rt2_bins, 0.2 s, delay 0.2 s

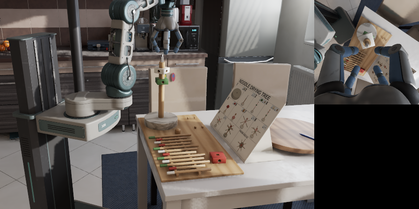R 301 374 1170, 0 0 -100, 96 27 0, 67, tips 0 -43 157, 43 0 157, 0 43 157, -43 0 157. Base. Camera 816 -1087 1439, -34 88 -34, 93 36 1

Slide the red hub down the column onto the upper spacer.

0 157 106 103 128 129 132 148 128 128 128 128 128 128 128 128 128 128 128 128 128 128 128
